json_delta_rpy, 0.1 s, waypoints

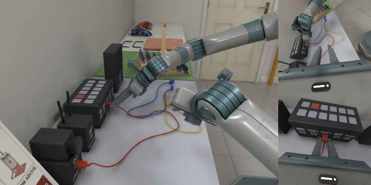R 821 -15 45, 71 0 -70, 0 -100 0, 22. L 548 218 172, 23 -80 -55, -91 2 -41, 27. Base. Camera 599 839 533, 11 -89 -44, -99 -13 0

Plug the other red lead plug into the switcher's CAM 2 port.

{"right": {"position": {"x": -4.0, "y": -0.7, "z": 6.0}, "rotation": {"roll": 0.2, "pitch": 0.2, "yaw": 0.6}, "grip": 0.24}, "left": {"position": {"x": 11.0, "y": -85.1, "z": -16.1}, "rotation": {"roll": 6.1, "pitch": 5.8, "yaw": 4.0}}, "base": {"forward": 0.3, "left": 0.1, "turn_left": 0.0}}
